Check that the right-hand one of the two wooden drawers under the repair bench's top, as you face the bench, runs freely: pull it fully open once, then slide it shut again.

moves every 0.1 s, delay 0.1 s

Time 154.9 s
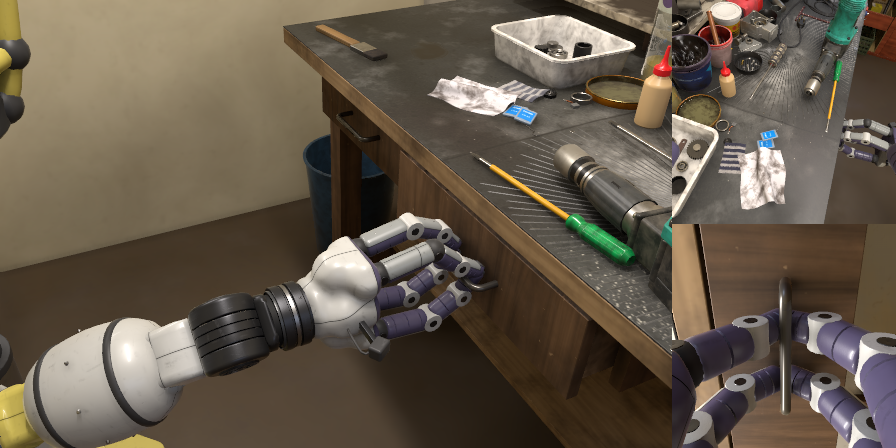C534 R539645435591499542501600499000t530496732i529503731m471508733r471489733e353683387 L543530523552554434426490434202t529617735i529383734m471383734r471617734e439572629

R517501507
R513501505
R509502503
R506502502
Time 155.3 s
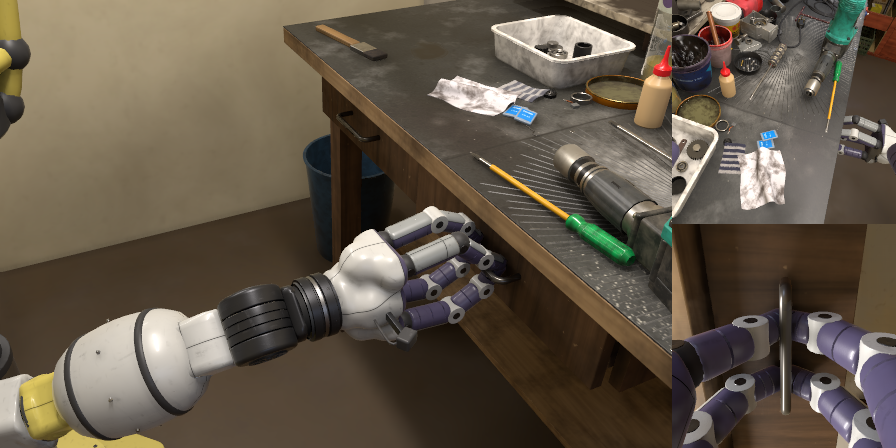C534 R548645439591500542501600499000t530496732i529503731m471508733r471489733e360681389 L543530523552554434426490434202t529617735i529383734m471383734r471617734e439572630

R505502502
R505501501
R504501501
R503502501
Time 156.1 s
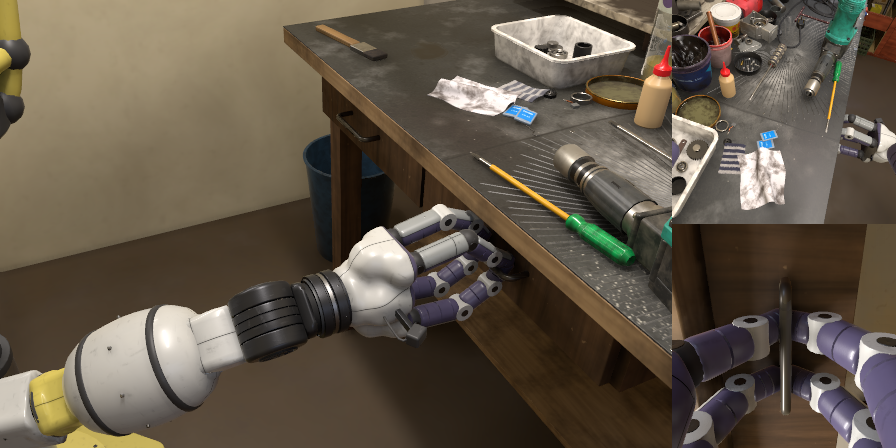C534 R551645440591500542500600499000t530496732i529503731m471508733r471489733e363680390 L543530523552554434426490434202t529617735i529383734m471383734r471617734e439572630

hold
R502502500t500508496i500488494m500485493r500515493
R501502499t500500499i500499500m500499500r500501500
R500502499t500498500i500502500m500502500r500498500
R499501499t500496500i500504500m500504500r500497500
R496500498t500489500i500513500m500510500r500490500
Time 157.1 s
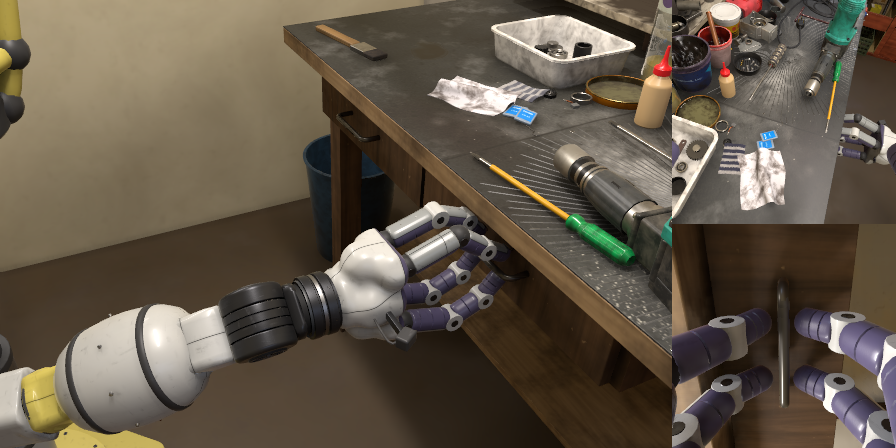C534 R547645438592500540500600500026t530474734i529525734m471524734r471475734e358680392 L543530523552554434426490434202t529617735i529383734m471383734r471617734e439572630

R461500484t500495500i500507500m500509500r500491500e465510485
R458499482t500482500i500519500m500520500r500480500
R458500482t500471500i500530500m500530500r500470500
R464500485t500466500i500535500m500536500r500465500
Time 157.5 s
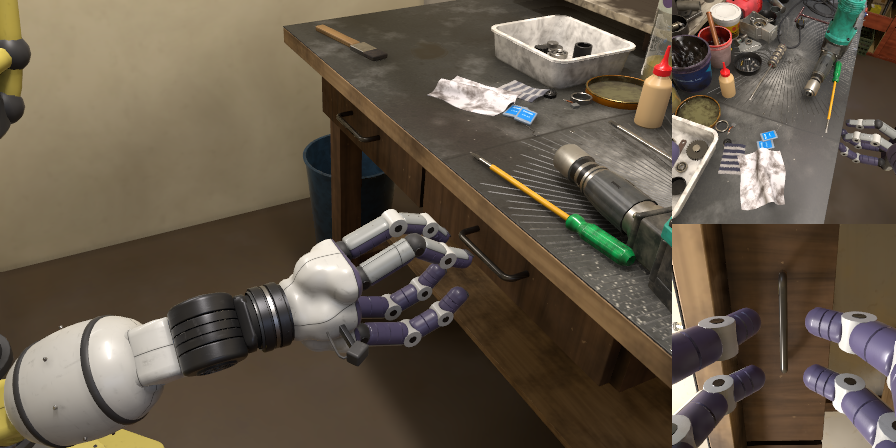C534 R531645431592501539499600500046t530464734i529536734m471535734r471465734e343684389 L543530523552554434426490434202t529617735i529383734m471383734r471617734e439572630

R470500487t500465500i500537500m500537500r500463500
R478499491t500464500i500537500m500537500r500462500
R486499495t500465500i500537500m500534500r500466500
R493500498t500470501i500533500m500534500r500466500
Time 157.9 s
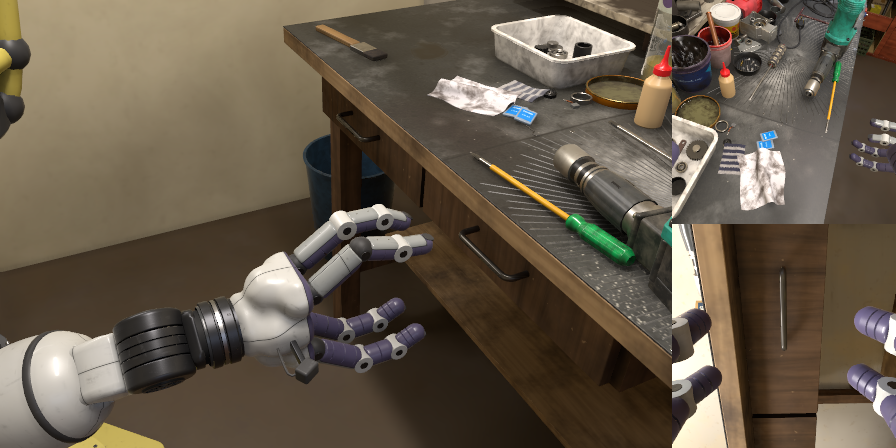C534 R519645425592501539499600500127t530423735i529576735m471576735r471425735e330685385 L543530523552554434426490434202t529617735i529383734m471383734r471617734e439572630

Ri500522499m500523499r500477499
Rt500491500r500488499
Rt500495499
Rt500495498m500501500
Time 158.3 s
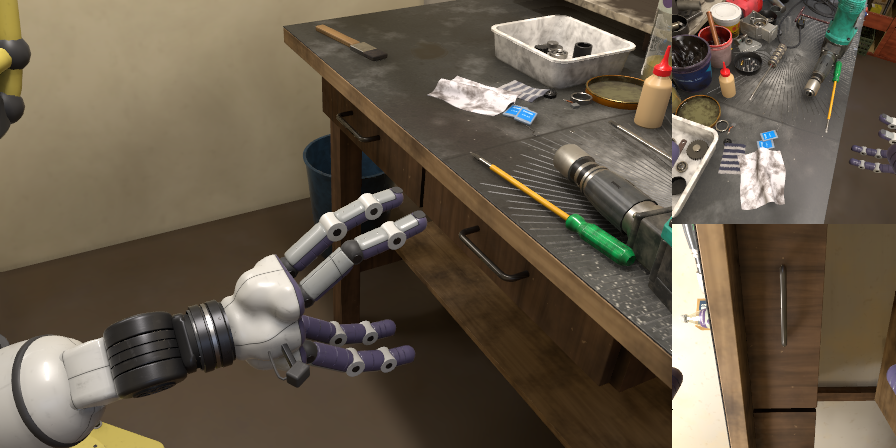C534 R516645424592500540500600500202t530386736i529616735m471616735r471384734e328686383 L543530523552554434426490434202t529617735i529383734m471383734r471617734e439572630

Rt500498499
Rt500501500
hold
hold
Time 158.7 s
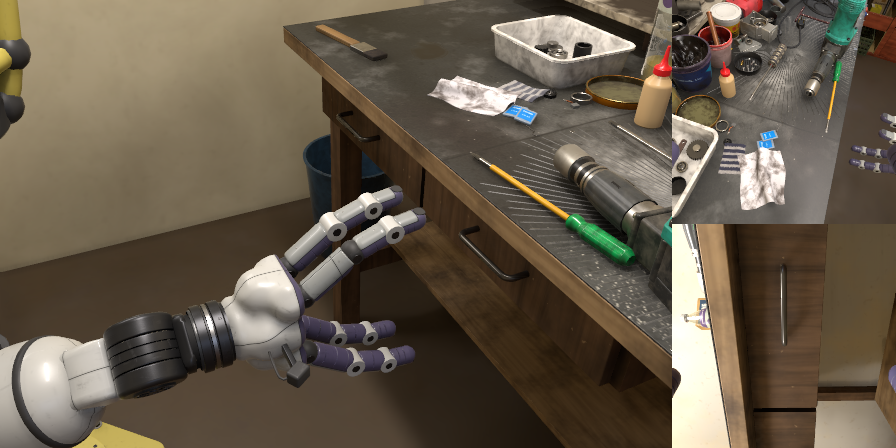C534 R516645424592500540500600500202t530382734i529616735m471617734r471383734e328686383 L543530523552554434426490434202t529617735i529383734m471383734r471617734e439572630

hold
hold
hold
hold
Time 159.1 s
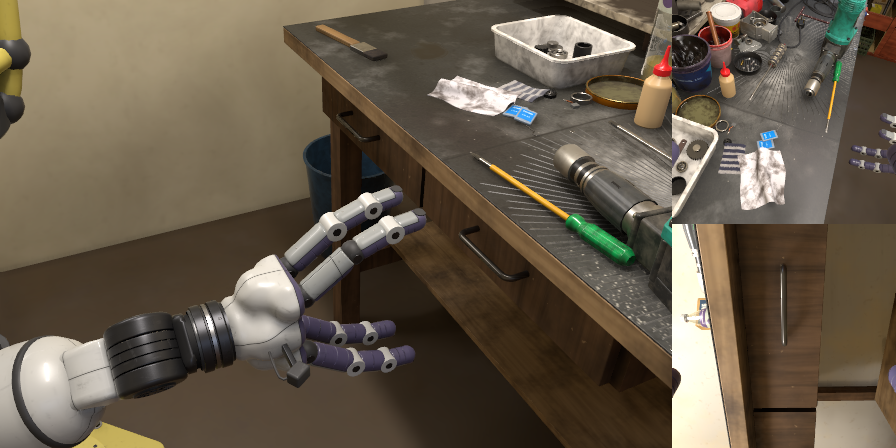C534 R516645424592500540500600500202t530383735i529616735m471617734r471383734e328686383 L543530523552554434426490434202t529617735i529383734m471383734r471617734e439572630

hold
hold
hold
hold
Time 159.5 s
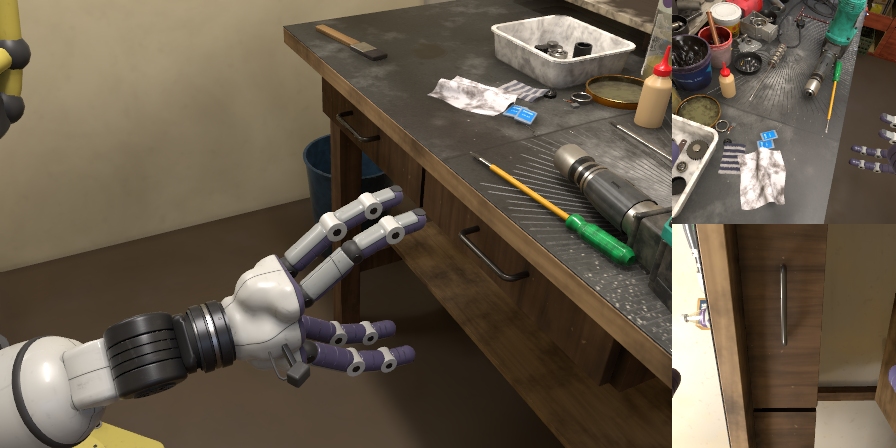C534 R516645424592500540500600500202t530383735i529616735m471617734r471383734e328686383 L543530523552554434426490434202t529617735i529383734m471383734r471617734e439572630

done
